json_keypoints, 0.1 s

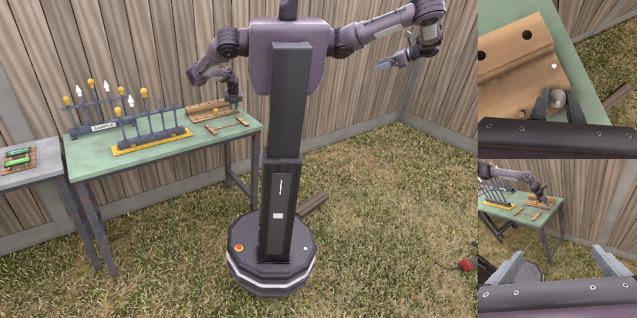R 265 -486 1184, 45 74 -49, 86 -52 0, 110. L 589 226 815, 37 0 -93, 0 -100 0, 25. Base. Camera -1188 164 1615, 83 1 -56, 1 -100 0
{"right": {"points": [210.8, -575.3, 1243.1, 209.1, -452.3, 1183.9, 320.3, -519.7, 1183.6]}, "left": {"points": [544.0, 226.2, 926.3, 588.9, 203.8, 815.0, 588.9, 248.6, 815.0]}, "base": [0.0, 0.0, 0.000]}

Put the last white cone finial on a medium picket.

{"right": {"points": [210.6, -575.3, 1243.2, 209.0, -452.4, 1183.9, 320.2, -519.7, 1183.7]}, "left": {"points": [541.4, 229.2, 948.6, 586.3, 219.5, 837.3, 586.1, 239.9, 837.3]}, "base": [0.1, 0.0, 0.000]}
